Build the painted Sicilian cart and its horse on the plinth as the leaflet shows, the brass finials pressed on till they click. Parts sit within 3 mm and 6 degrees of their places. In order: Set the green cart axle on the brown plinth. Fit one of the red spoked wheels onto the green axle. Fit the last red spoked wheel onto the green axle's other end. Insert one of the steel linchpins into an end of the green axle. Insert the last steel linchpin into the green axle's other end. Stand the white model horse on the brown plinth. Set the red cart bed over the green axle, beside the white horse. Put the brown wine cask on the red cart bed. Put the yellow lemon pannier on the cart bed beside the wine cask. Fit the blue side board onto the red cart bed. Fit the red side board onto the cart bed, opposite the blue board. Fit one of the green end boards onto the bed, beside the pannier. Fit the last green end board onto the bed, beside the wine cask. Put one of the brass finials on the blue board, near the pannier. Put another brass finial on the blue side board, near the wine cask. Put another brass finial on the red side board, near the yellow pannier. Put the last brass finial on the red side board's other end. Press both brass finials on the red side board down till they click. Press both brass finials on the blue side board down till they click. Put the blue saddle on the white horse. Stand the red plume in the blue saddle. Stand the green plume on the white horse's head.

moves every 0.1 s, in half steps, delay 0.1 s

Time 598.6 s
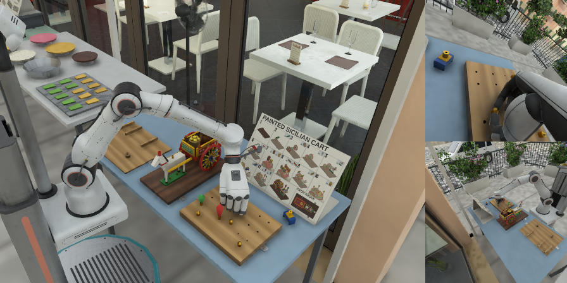C536 R533766500500600501511501401002t524548655i526582658m509562605r486557594l470556585e432657518

Rt501507496i502493495m500499495r500500496l500500496
Rt501508496i502493496r500500496l501500496
R498496499t501509497i501492497m500500495r500500496l501501496
R498480499m500500495r500500496l501501496
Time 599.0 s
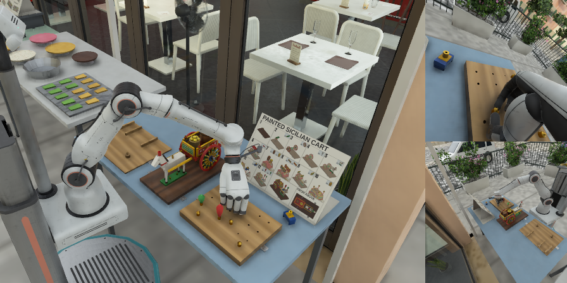C536 R533766500500600501511501401001t525549654i527581656m509562601r486557590l470556581e432657518

R498464499r500501496
R498458499m500500496r500501496l500501497
R498462499m500500496r500501496l500501497
R497476501
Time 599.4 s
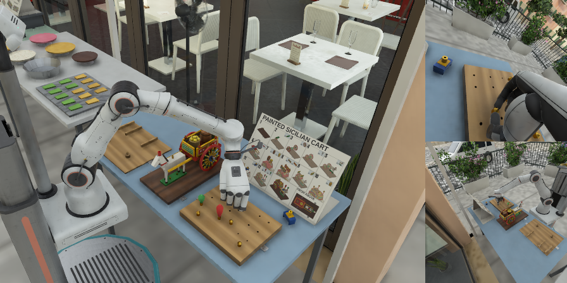C536 R533760500500600501511501401001t524549654i526581656m509562595r486558585l470557577e430655518

Rm500501496r499501497l500501497
R498498499
Rm500501497r499502498l500501498
R498498499
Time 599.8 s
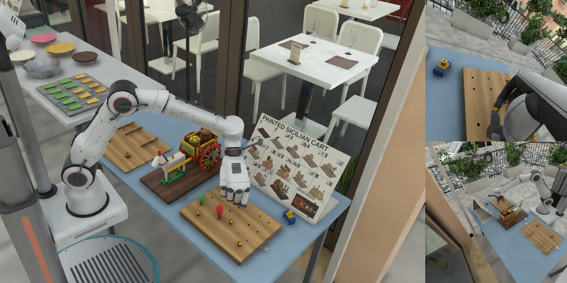C536 R533757500500600501511501401001t524549654i526581656m510563590r486558581l469559573e429655518

hold
R498484499m500501500r500502499
R498456499
R497426501
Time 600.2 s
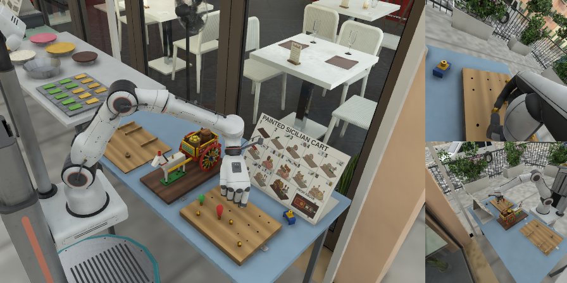C536 R533755500500600501511501401001t524549654i526581656m510564589r486561580l469559572e429654518

R497406501500502500500
R490400511
R475404529500502500500
R457426551499502502500
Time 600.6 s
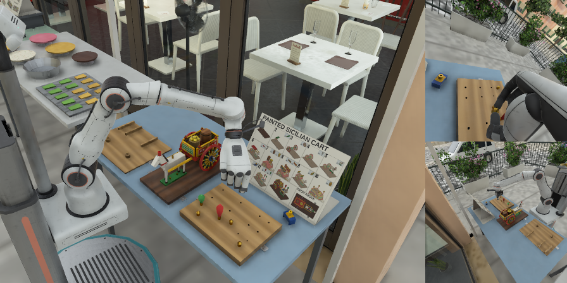C536 R532735502500600501510501400001t524549654i526581656m510564589r486561580l469559572e424651517

R444454569499504502500
R436478581
R430488584501502503500
R430494586501504503500
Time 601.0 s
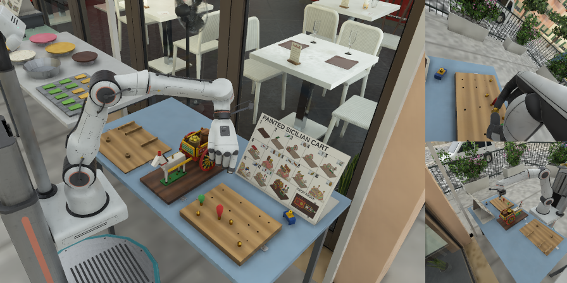C536 R520726517501600501508501400001t524549654i526581656m510564589r486561580l469559572e415647520

R430496584
R430496586501502503500
R430494586503504503500
R432496584
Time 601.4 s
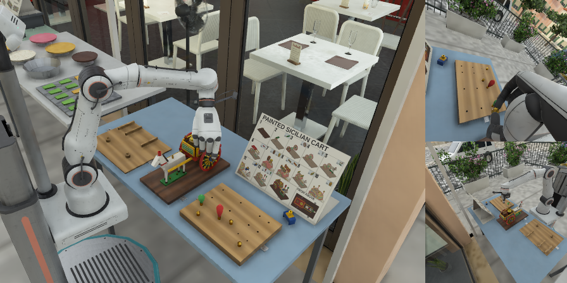C536 R505725535501600501505501400001t524549654i526581656m510564589r486561580l469559572e406645523

R430496586501502504500
R430496586501504504500
R432496584
R433496583503502503500
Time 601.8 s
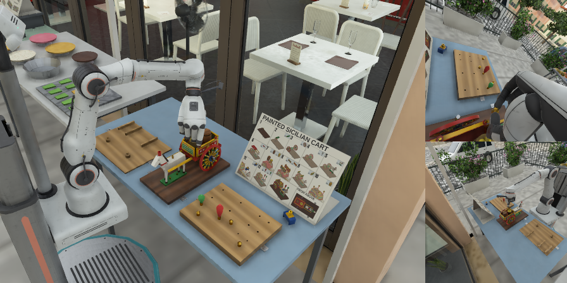C536 R490724554500600501502501400001t524549654i526581656m510564589r486561580l469559572e402644526

R431496582503502503500
R441506571503504503500
R463524546
R479528522
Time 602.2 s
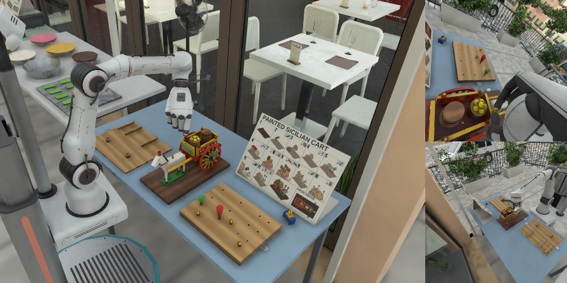C536 R477724570500600501500501400001t524549654i526581656m510564589r486561580l469559572e400644529

R491514507
hold
hold
hold
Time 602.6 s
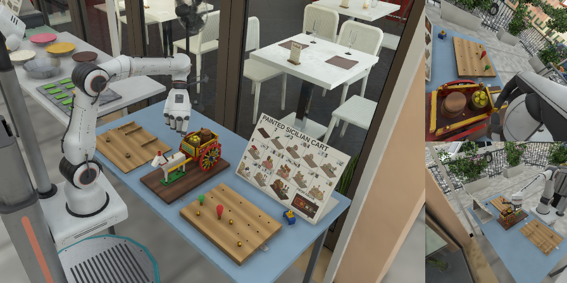C536 R476727572499600502500502400001t524549654i526581656m510564589r486561580l469559572e400644531

hold
hold
R501500496
hold
hold
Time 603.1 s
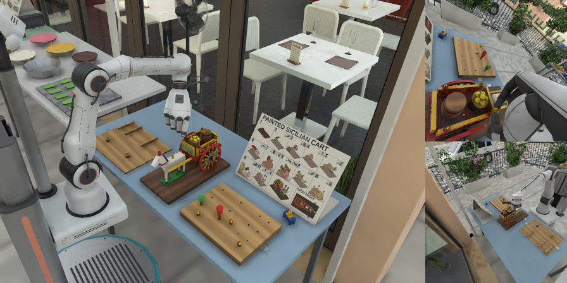C536 R476727572499600502500502400001t524549654i526581656m510564589r486561580l469559572e400644531

hold
R499504497
R501510498
R500512500
R498510499
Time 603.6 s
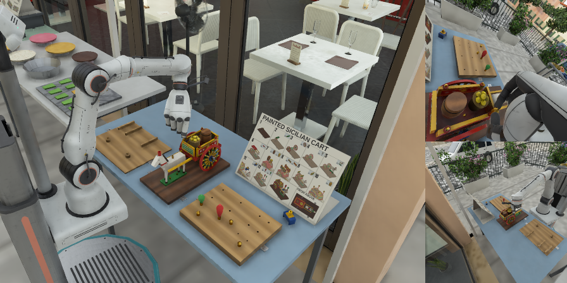C536 R476729572499600502500502400001t524549654i526581656m510564589r486561580l469559572e401645531

R499512497
R499514497
hold
hold
